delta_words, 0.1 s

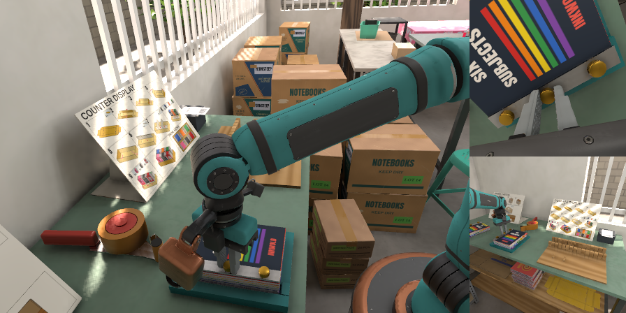R -38 480 409, 0 100 0, 85 -1 -52, 19. Base. Camera 1369, -3 51 86, 100 5 0

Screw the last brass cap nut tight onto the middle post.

R up 1 near 1 cw 38 close 5 B500500500
